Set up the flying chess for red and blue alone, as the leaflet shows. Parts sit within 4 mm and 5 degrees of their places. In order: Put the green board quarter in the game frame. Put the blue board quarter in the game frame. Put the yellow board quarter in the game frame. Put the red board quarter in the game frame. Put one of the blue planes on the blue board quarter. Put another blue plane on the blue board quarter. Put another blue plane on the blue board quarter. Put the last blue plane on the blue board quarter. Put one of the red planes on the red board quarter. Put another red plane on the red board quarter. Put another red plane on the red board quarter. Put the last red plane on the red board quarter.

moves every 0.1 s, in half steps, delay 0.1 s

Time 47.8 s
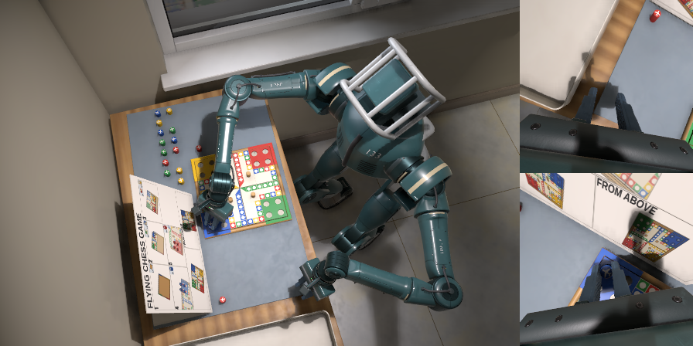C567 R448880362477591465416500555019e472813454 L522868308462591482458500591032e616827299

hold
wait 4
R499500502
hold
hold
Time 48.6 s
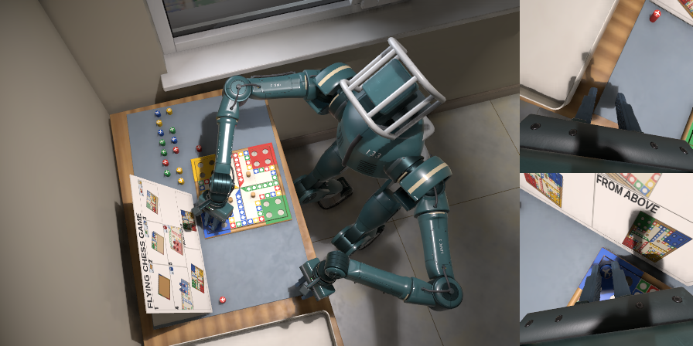C567 R448880362477591465416500555019e472813454 L522868308462591482458500591032e616827299

hold
R501502498
R501506498498500499500
R501512498
R501514498
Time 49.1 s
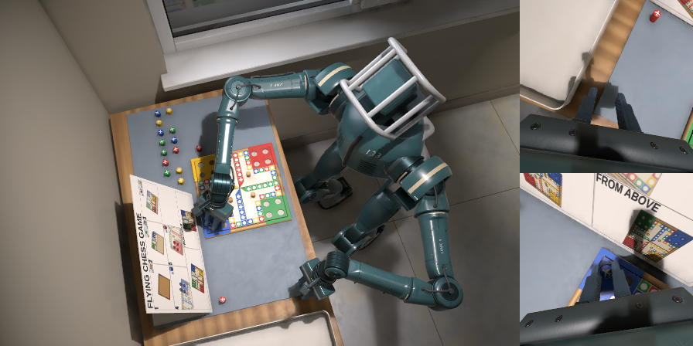C567 R448882362477590464416501555019e472814455 L522868308462591482458500591032e616827299

R501516498
R500516500
R500512500
R500506500
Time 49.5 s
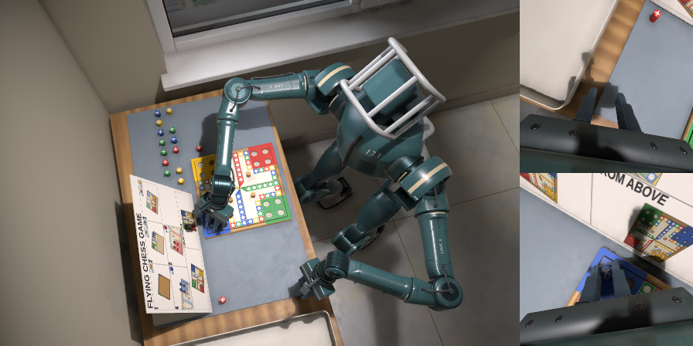C567 R448885362477590464416501555019e472816454 L522868308462591482458500591032e616827299

hold
hold
R500500500498500499511
hold
R500500500500500500500
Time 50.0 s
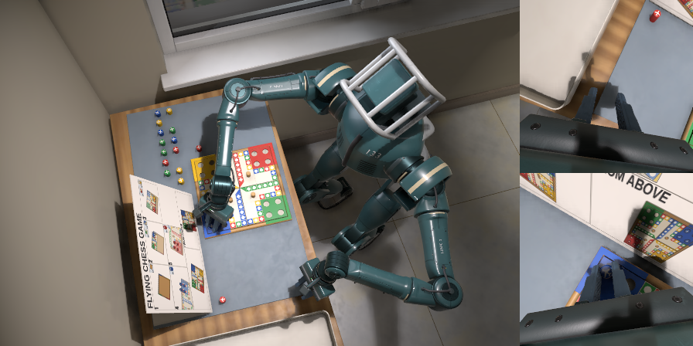C567 R448885362477590464416501555019e472816454 L522868308462591482458500591032e616827299

hold
R500496500
R500482500500502500500
R496464507500506500500
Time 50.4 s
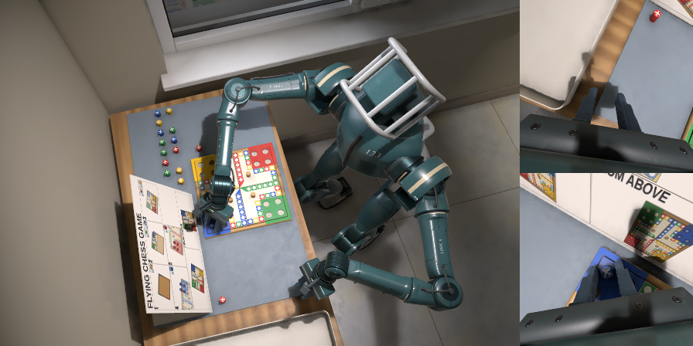C567 R448885362477590464416501555030e472816454 L522868308462591482458500591032e616827299

R481452540500518500500
R462452575501532498500
R448468597503544499500
R442486607503550499500e503478567
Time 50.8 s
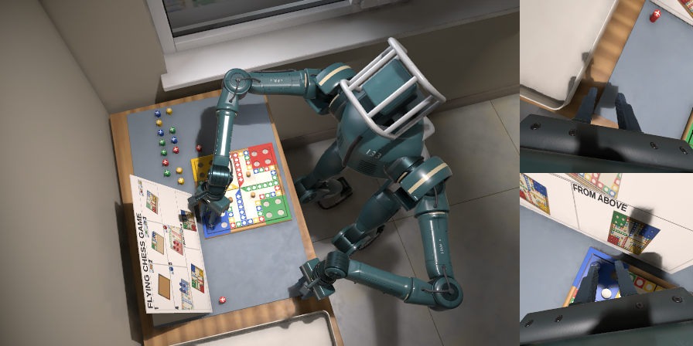C567 R442875373471591468428501569030e471810465 L522868308461591482458500591032e616827299

R442496612501554498500
R441498614501558498500
R442500612504560497500
R444502608504562497500
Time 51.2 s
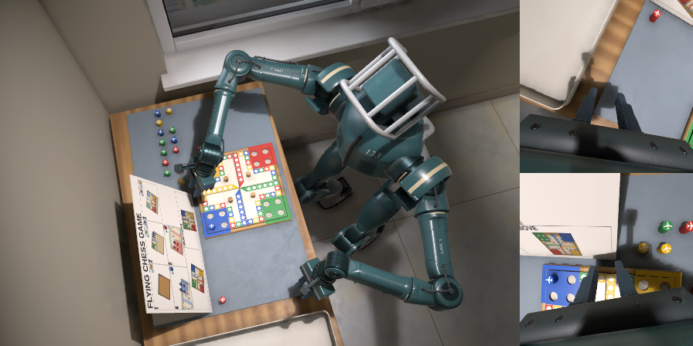C567 R431873395463591481457501590030e472808476 L522868308461591482458500591032e616828299

R444500608501564498500
R444500608501564498500e506498531
R445500607501564498500
R445498607501564498500
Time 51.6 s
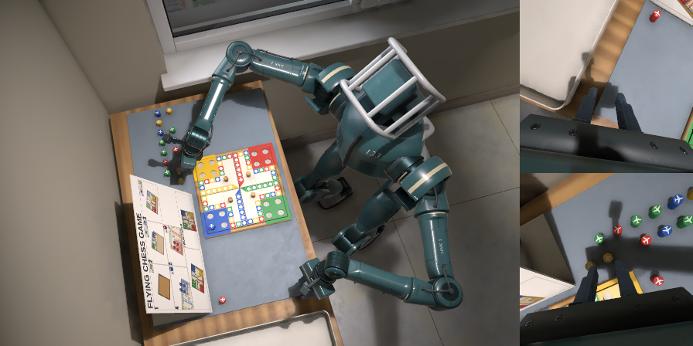C567 R417874422461592503511501599030e474809486 L522868308461591482458500591032e616827299

R447500608501562498500
R447500608501560498500
R446500609501558498500
R444502608501556498500
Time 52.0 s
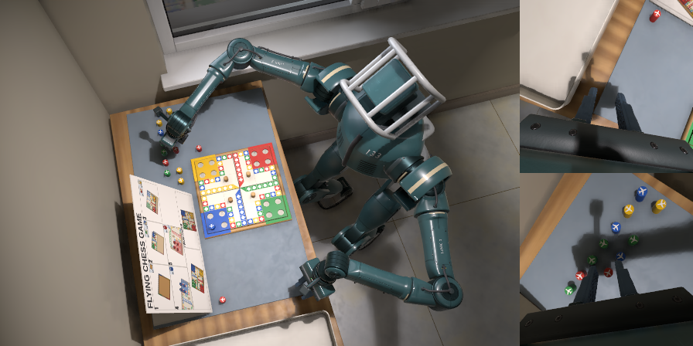C567 R405874447469593520556500583030e474812489 L522868308461591482458500591032e616827299

R444502608500554500500e494512486
R447504603500548500500e493516476
R454514589500538500500e488526467
R460524570500528500500e489534458
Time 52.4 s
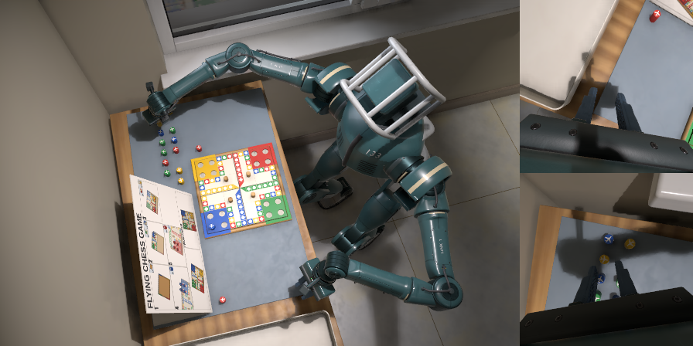C567 R393875470480593530583500555030e472816484 L522868308461590482458500591032e616827299

R476526540499516502500e491526470
R491524513499506502500
R496514503
hold
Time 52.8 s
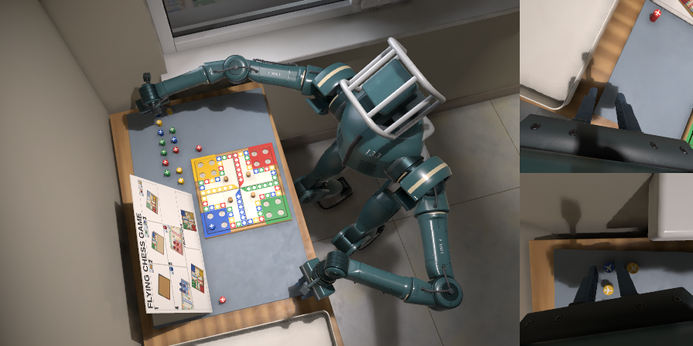C567 R389880478484594531589500546030e471820479 L522868308462591482458500591032e616828299

hold
hold
R502508501
R504518500
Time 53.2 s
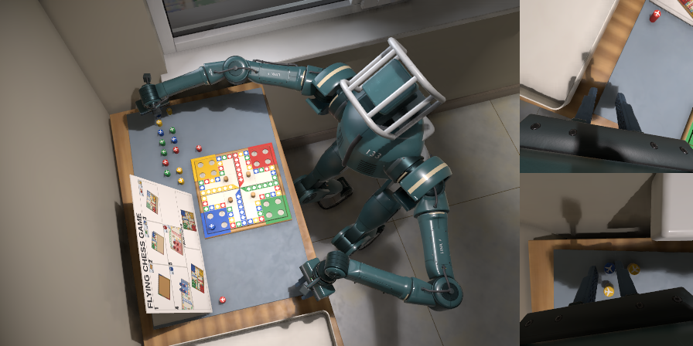C567 R389881478483593531589501546030e471820480 L522868308461591482458500591032e616828299

R504528500501500498500
R502530501
R498524499
R500516500
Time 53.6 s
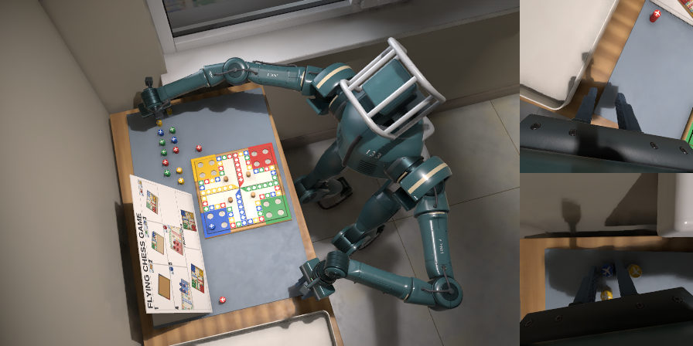C567 R390886478484593532589500546030e470823480 L522868308462591482458500591032e616828299

hold
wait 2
R500500500500500500470
hold
hold
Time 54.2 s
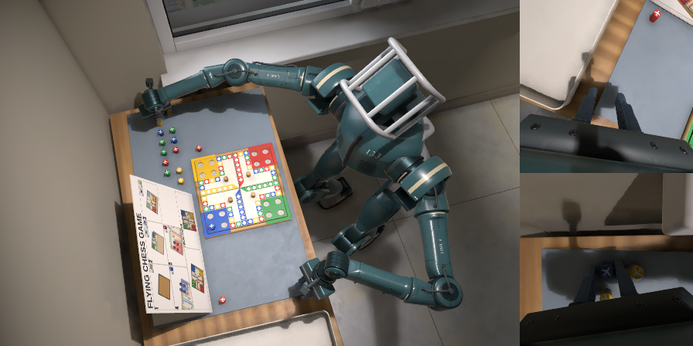C567 R390888478484593532589500546024e470824479 L522868308462591482458500591032e616828299

hold
hold
hold
R500490500
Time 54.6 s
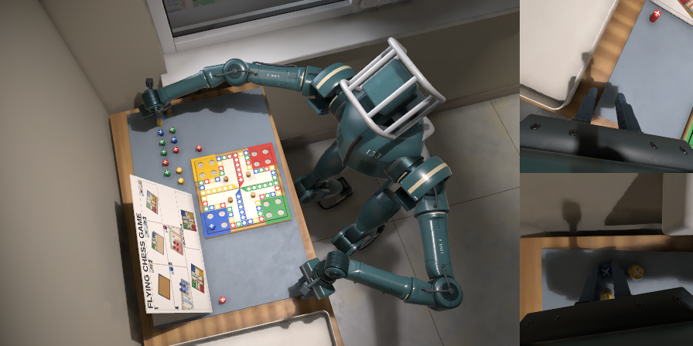C567 R390888478484593532589500546019e470824479 L522868308462591482458500591032e616828299

R500474500500498500500
R507454488500484500500
R520438467500462500500
R534440446500446500500
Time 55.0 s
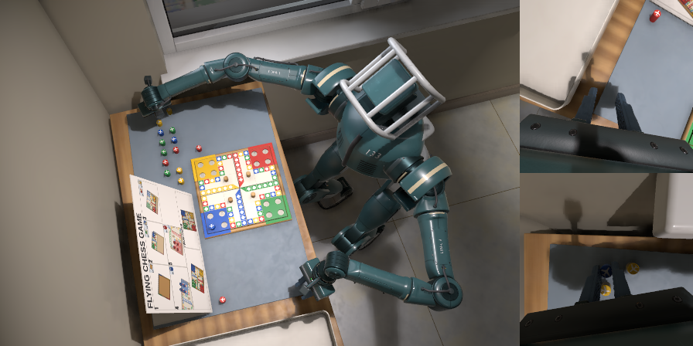C567 R391878475479593529581500558019e472817486 L522868308462591482458500591032e616828299

R547458425500436500500
R553480415499430497500
R553494410499424497500
R552500412498424499500
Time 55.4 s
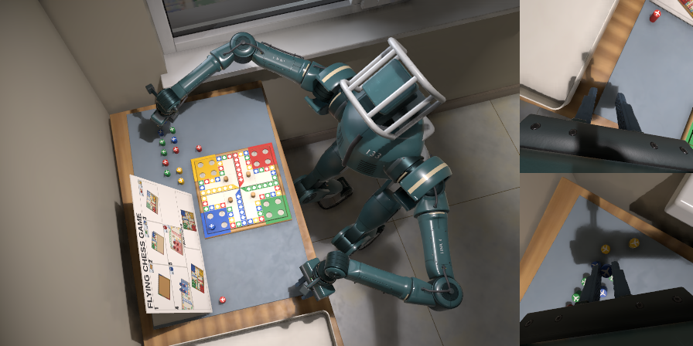C567 R402872457467593515541499591019e477812498 L522868308462591482458500591032e616828299

R552502412498422499500
R550500416498420499500e505496512
R549502417498420499500
R550502420498420499500
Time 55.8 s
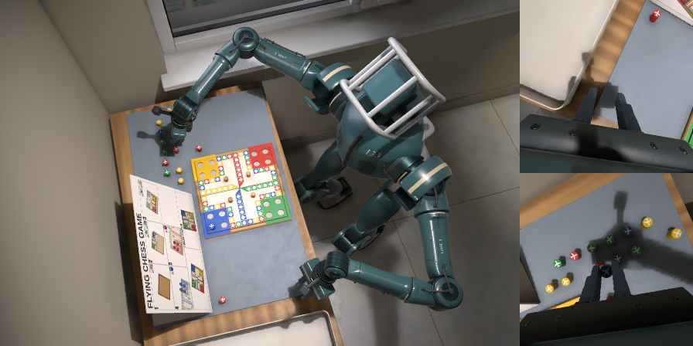C567 R413872438464593494482500598019e478812501 L522868308461591482458500591032e616827299

R550502420499418497500
R549500422501418498500
R549500422500418500500
R549500422498418499500e489500474
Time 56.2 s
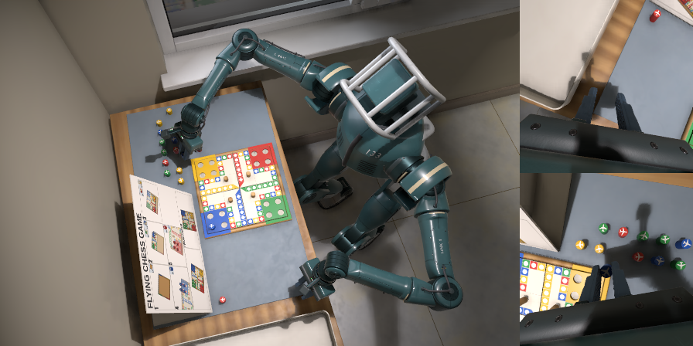C567 R423872423473593477433499574019e477813500 L522868308462591482458500591032e616827299

R548500424498420499500e486498463
R551500423498420499500e483502455
R551500423500420500500e483506448
R552500421500420500500e482504436
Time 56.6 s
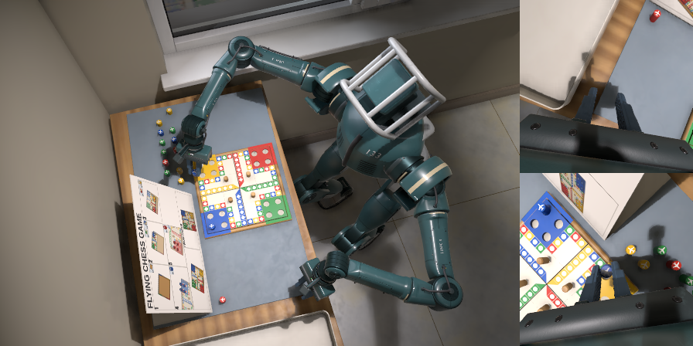C567 R435872403495593465401500515019e473814489 L522868308462591482458500591032e616827299

R552500419500420500500
R552498421500422500500
R553498417498422499500
R554502416498426499500
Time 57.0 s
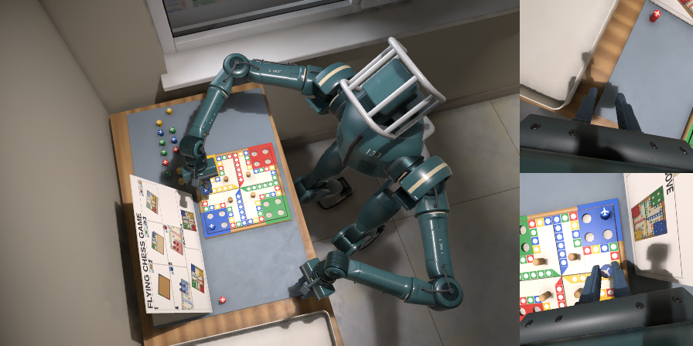C567 R447872385516593468410500456019e470815471 L522868308462591482458500591032e616827299

R555508414500430500500
R552518419499436502500
R542530434499448502500
R528536456500462500500
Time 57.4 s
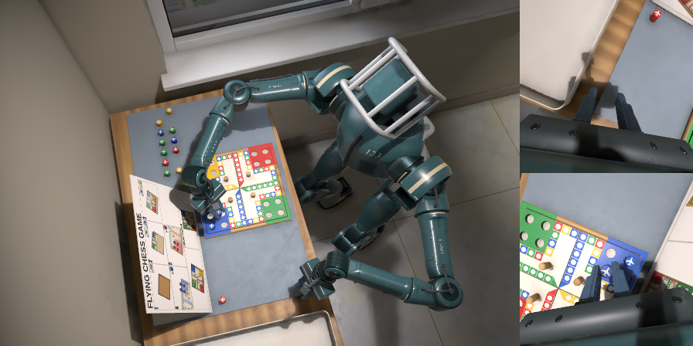C567 R458876368529593479441500419019e472820449 L522868308462591482458500591032e616827299

R514532478500478500500
R504522493
R500510500499498502500
hold
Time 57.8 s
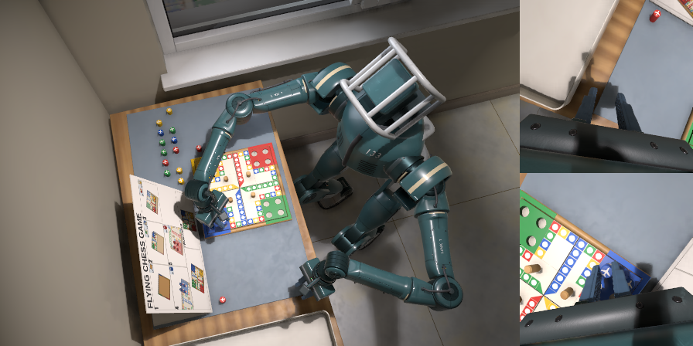C567 R460881365531593482450500414019e474823444 L522868308462591482458500591032e616827299

R500500500500500500500
hold
R498502499
R496506500
R496512500498502499500
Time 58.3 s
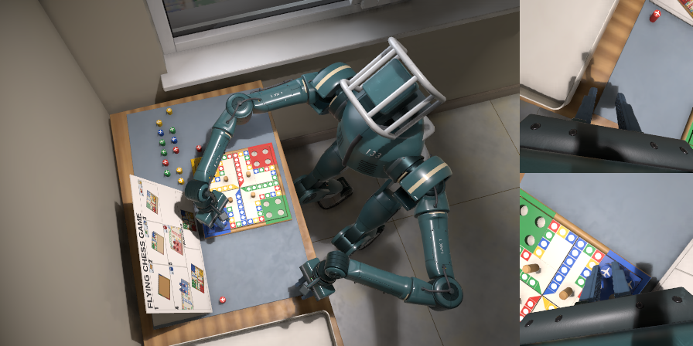C567 R460882365531593482450500414019e474823444 L522868308462591482458500591032e616827299

R498518499
R500518500
R500514500
R500508500
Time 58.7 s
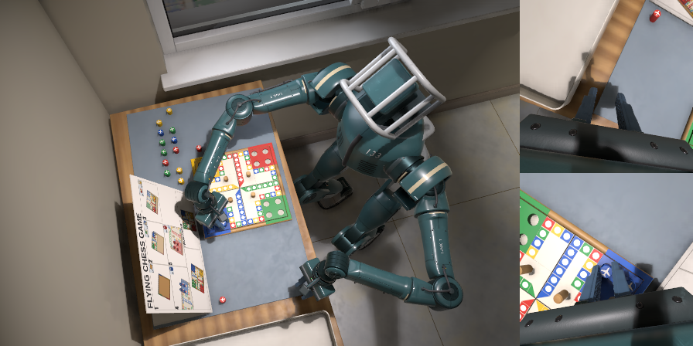C567 R460885365531593481449500414019e474825444 L522868308462591482458500591032e616827299

hold
hold
R500500500500500500511
hold
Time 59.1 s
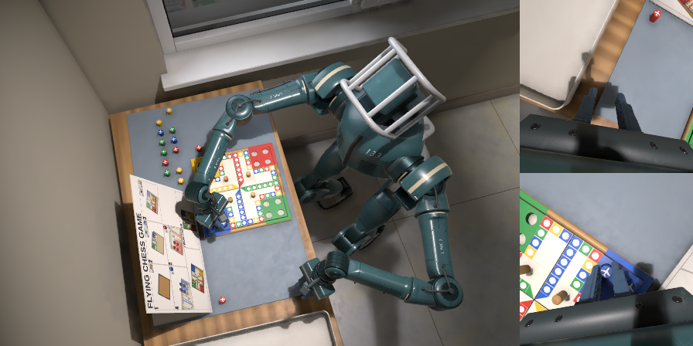C567 R460886365531593481449499414024e474825444 L522868308462591482458500591032e617827299

hold
hold
R500492500
R499474502500502500500
R487458520500506500500e494474524
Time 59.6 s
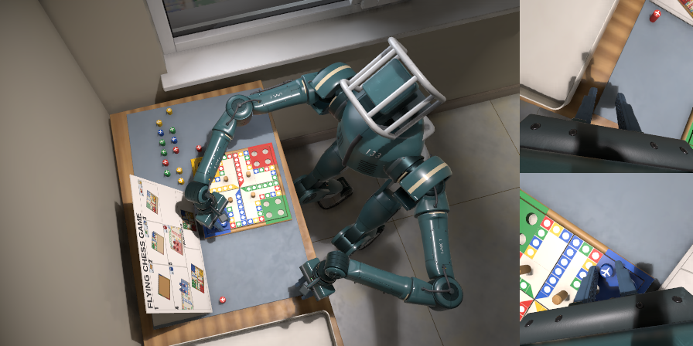C567 R460884365531593481449499414030e473824444 L522868308462591482458500591032e616827299

R465454556501516498500e486468556
R446462587499524497500e483474591
R436478606497530496500
R431492611497534496500
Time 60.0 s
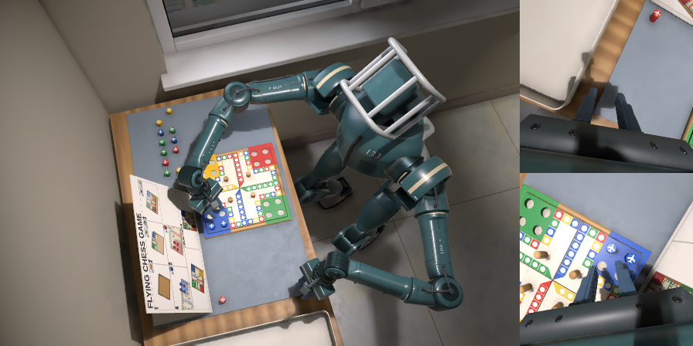C567 R451875379529593476437499422030e470819462 L522868308461591482458500591032e616828299

R431498611499538497500
R431500611499540497500
R429500612498540499500
R430500610498540499500
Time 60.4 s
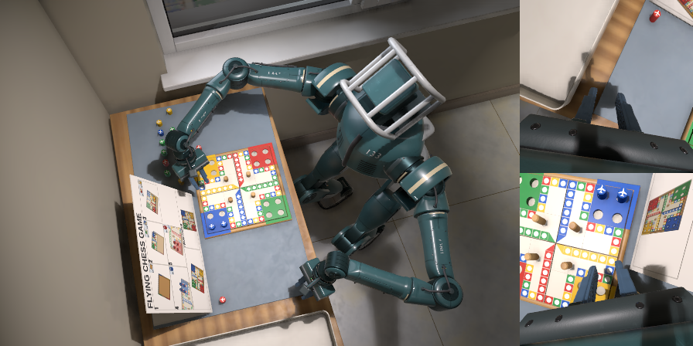C567 R435875404522592467417500444030e471820483 L522868308461591482458500591032e617828299

R430500610498540499500e515498565
R429502612498538499500
R429502612498534499500
R434508605498530499500
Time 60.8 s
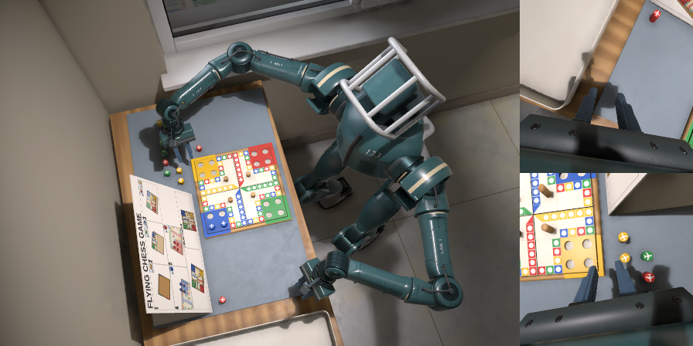C567 R419875429512591460404500471030e475821496 L522868308461591482458500591032e617827299

R444514588498524499500
R460520562500516500500
R479526534502508501500
R492522511502504501500
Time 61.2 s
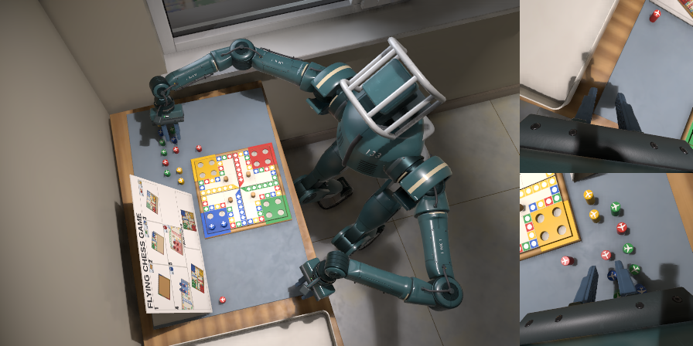C567 R409878447506591458401500486030e475824498 L522868308462591482458500591032e617827299

R499510502500502500500
R500502500
hold
hold
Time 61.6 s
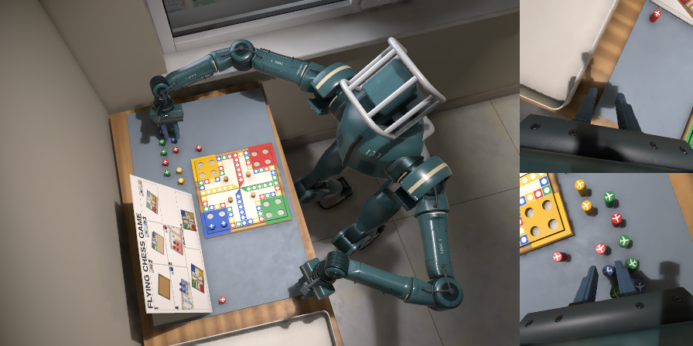C567 R408881447505591458401500488030e475824498 L522868308462591482458500591032e616827299

R500508500
R501516503
R501526503501500503500
R499530502
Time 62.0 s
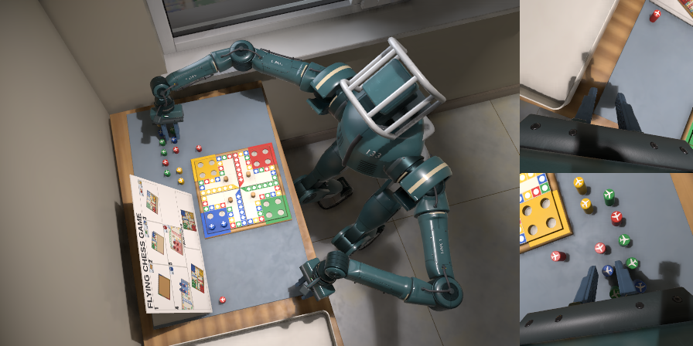C567 R408883448505591458401500488030e475826498 L522868308462591482458500591032e616827299

R500522500
R501514498
R500506500
hold
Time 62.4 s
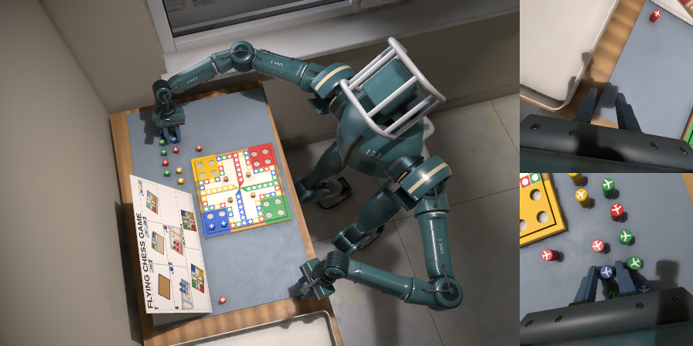C567 R408888448504591458401499488030e475827498 L522868308462591482458500591032e616827299

hold
R500500500500500500470
hold
hold
hold
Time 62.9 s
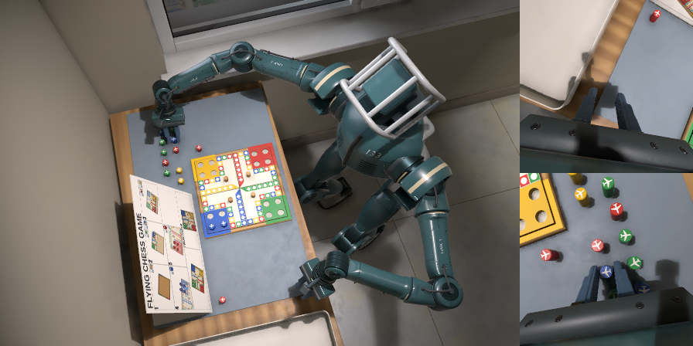C567 R408888448504591458401499488021e475827498 L522868308462591482458500591032e616827299

hold
hold
R500498500
R500486500
R502468496500504500500
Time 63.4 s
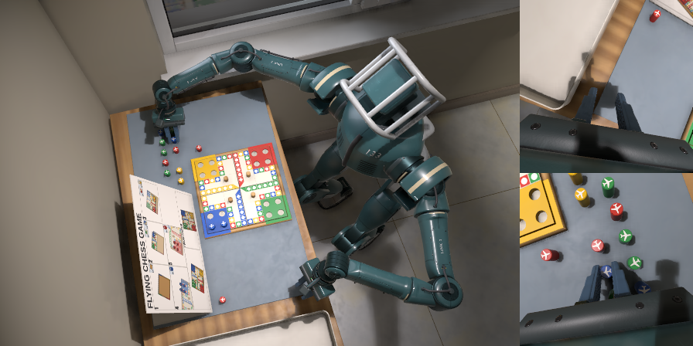C567 R408886448504591458401499488018e475826498 L522868308462591482458500591032e616827299

R510450481500514500500
R520440459500526500500
R530452439500536500500e511470522
R539470423500542500500
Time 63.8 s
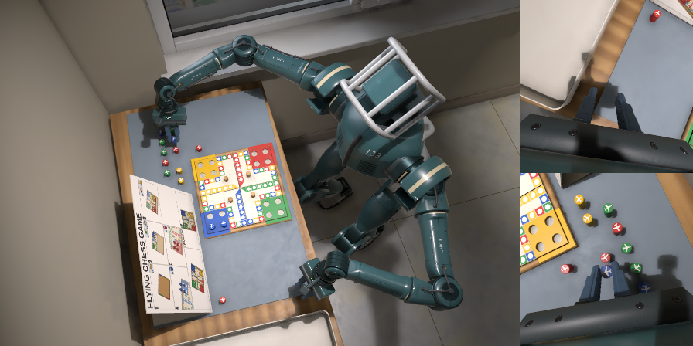C567 R411876441498591458400499502018e477823502 L522868308462591482458500591032e616827299

R542486418501546498500
R540496417499548497500
R540500417498548499500
R541500420500550500500
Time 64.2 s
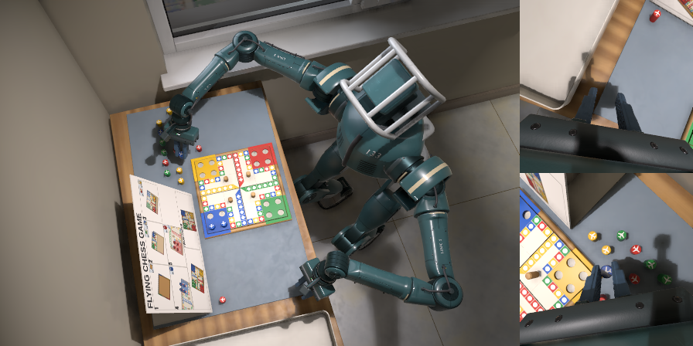C567 R421873421483591462408499540018e477818501 L522868308462591482458500591032e616827299

R539498419500552500500
R539500419500554500500
R538500421500552500500e483470430
R540500422500550500500
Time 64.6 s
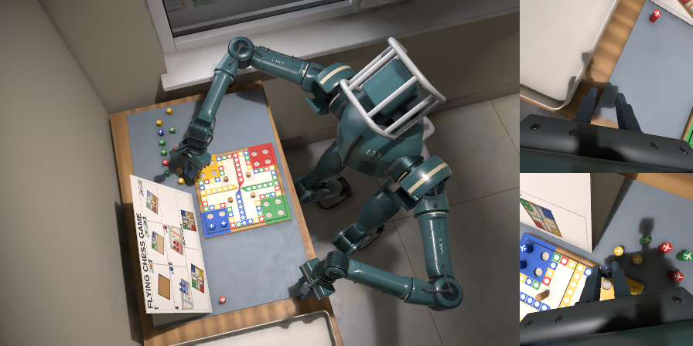C567 R430873403470591471431499572018e473813488 L522868308462591482458500591032e616827299

R541498420499550502500
R539500419499548502500
R539506419500546500500
R540512422498542499500
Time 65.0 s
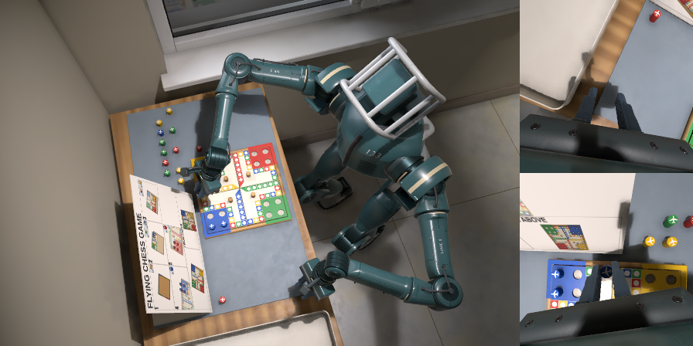C567 R438873387462591482457499590018e472809473 L522868308462591482458500591032e616827299

R533520434499534502500e511498408
R526528448499524502500
R515528472500514500500
R505524491498506499500
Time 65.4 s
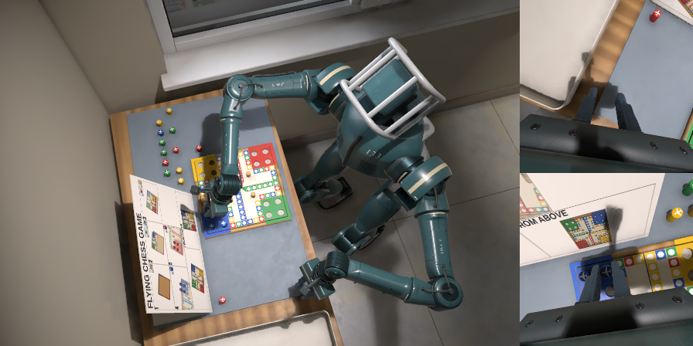C567 R445879373459591492479499598018e474810450 L522868308462591482458500591032e616828299

R498512499
R500504500500500500500
hold
hold
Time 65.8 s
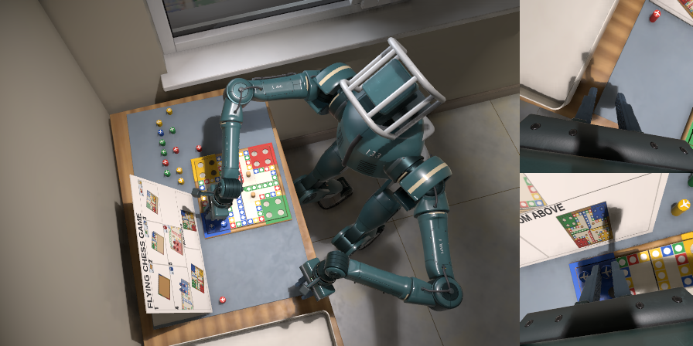C567 R445881373458591492480500598018e473811450 L522868308462591482458500591032e616828299

R502502501
R502506501
R502512501498500499500
R500516500
R500516500
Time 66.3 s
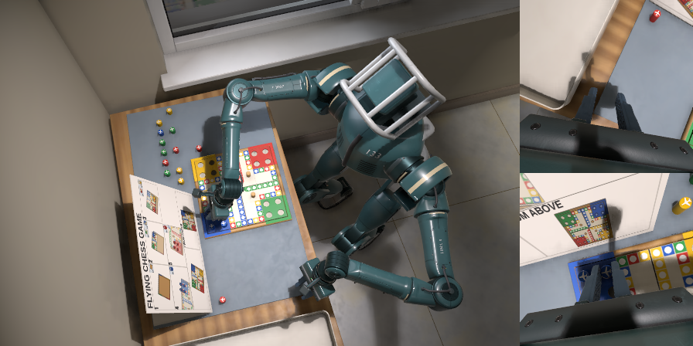C567 R445883373459591491480501598018e473812450 L522868308462591482458500591032e616828299

R500514500
R500510500
R500506500
hold
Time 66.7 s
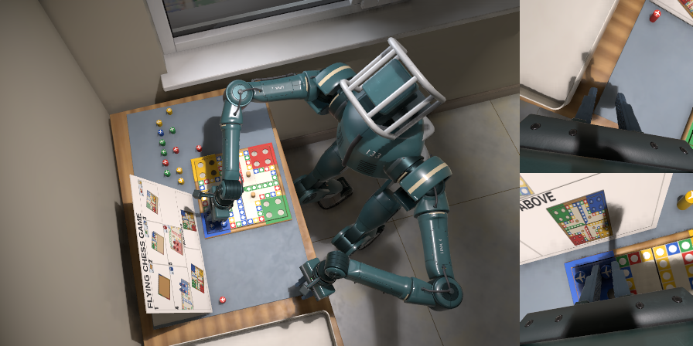C567 R445885373459591491480501598018e473813450 L522868308462591482458500591032e616828299

hold
hold
R500500500500500500511
hold
hold
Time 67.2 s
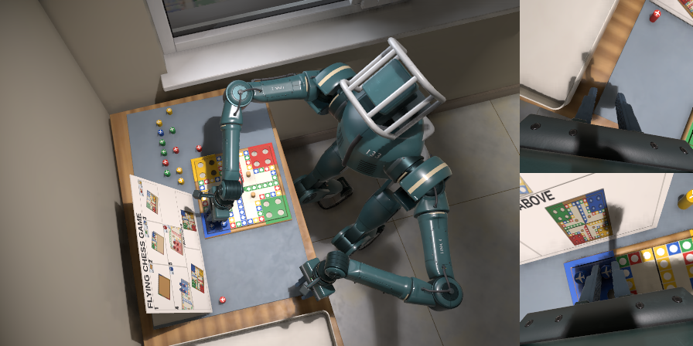C567 R445885373459591491480501598021e473813450 L522868308462591482458500591032e616828299

hold
R500490500
R499472502500502500500
R485458524500510500500
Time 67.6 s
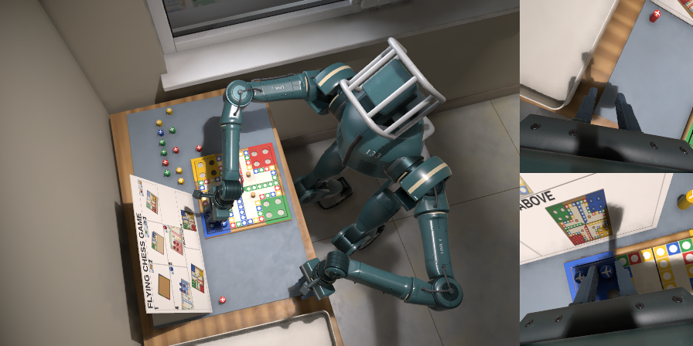C567 R445884373459591491480501598029e473812450 L522868308462591482458500591032e616828299

R462454562501522498500
R443462594499532497500
R434480610499538497500e493488571
R431496615500544496500e495498563
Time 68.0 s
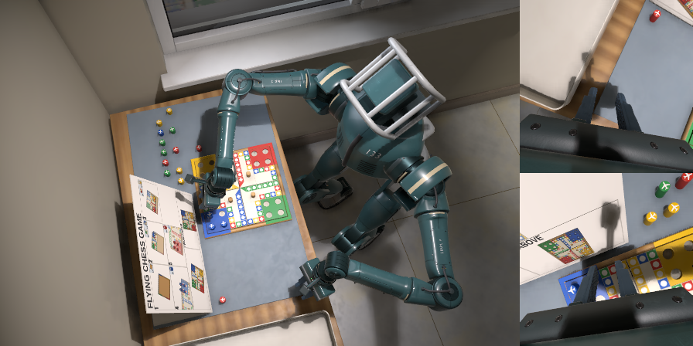C567 R436875388459591498499501600029e472808464 L522868308461591482458500591032e616827299

R429500616502548496500e498504558
R429502616501548498500e499508552
R430500614501550498500e501508544
R430500614499550497500e501510537
